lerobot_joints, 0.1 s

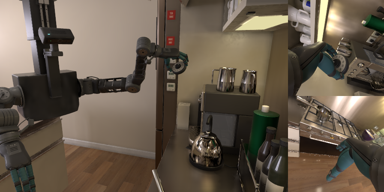R joints 40 39 -18 108 38 -96 25, 586 -302 1082, 0 0 -100, 100 0 0, 96, tips 15 -12 123, 21 106 124, 4 106 125, -13 107 122. L joints 92 36 -48 76 -2 -108 13, 634 460 1409, -2 71 -71, -80 -44 -42, 73, tips 16 -2 125, 24 -90 125, 7 -91 125, -10 -43 56. Torso joints 376. Camera 1249 -414 1509, -69 68 -24, 71 71 0
{"right_j1.pos": 39.8, "right_j2.pos": 39.4, "right_j3.pos": -17.5, "right_j4.pos": 107.9, "right_j5.pos": 38.5, "right_j6.pos": -95.8, "right_j7.pos": 24.7, "right_grip.pos": 100, "right_thumb_x.pos": 14.9, "right_thumb_y.pos": -12.0, "right_thumb_z.pos": 123.1, "right_index_x.pos": 21.1, "right_index_y.pos": 105.6, "right_index_z.pos": 124.2, "right_middle_x.pos": 4.0, "right_middle_y.pos": 106.3, "right_middle_z.pos": 125.3, "right_ring_x.pos": -12.5, "right_ring_y.pos": 106.7, "right_ring_z.pos": 121.6, "left_j1.pos": 92.1, "left_j2.pos": 35.6, "left_j3.pos": -47.7, "left_j4.pos": 75.9, "left_j5.pos": -1.8, "left_j6.pos": -107.5, "left_j7.pos": 13.2, "left_grip.pos": 76, "left_thumb_x.pos": 15.8, "left_thumb_y.pos": -2.3, "left_thumb_z.pos": 125.1, "left_index_x.pos": 24.0, "left_index_y.pos": -90.2, "left_index_z.pos": 125.3, "left_middle_x.pos": 6.6, "left_middle_y.pos": -91.1, "left_middle_z.pos": 124.9, "left_ring_x.pos": -10.0, "left_ring_y.pos": -42.7, "left_ring_z.pos": 55.6, "t1.pos": 375.5}

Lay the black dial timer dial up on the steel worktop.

{"right_j1.pos": 39.5, "right_j2.pos": 39.4, "right_j3.pos": -17.5, "right_j4.pos": 107.9, "right_j5.pos": 38.4, "right_j6.pos": -95.5, "right_j7.pos": 24.7, "right_grip.pos": 100, "right_thumb_x.pos": 14.9, "right_thumb_y.pos": -12.0, "right_thumb_z.pos": 123.1, "right_index_x.pos": 21.1, "right_index_y.pos": 105.6, "right_index_z.pos": 124.3, "right_middle_x.pos": 3.9, "right_middle_y.pos": 106.3, "right_middle_z.pos": 125.3, "right_ring_x.pos": -12.6, "right_ring_y.pos": 106.7, "right_ring_z.pos": 121.6, "left_j1.pos": 88.3, "left_j2.pos": 33.9, "left_j3.pos": -45.9, "left_j4.pos": 76.5, "left_j5.pos": 3.1, "left_j6.pos": -106.8, "left_j7.pos": 17.2, "left_grip.pos": 61, "left_thumb_x.pos": 17.3, "left_thumb_y.pos": -34.2, "left_thumb_z.pos": 123.1, "left_index_x.pos": 22.7, "left_index_y.pos": -74.0, "left_index_z.pos": 124.6, "left_middle_x.pos": 6.1, "left_middle_y.pos": -76.7, "left_middle_z.pos": 123.2, "left_ring_x.pos": -10.0, "left_ring_y.pos": -41.9, "left_ring_z.pos": 56.1, "t1.pos": 377.5}
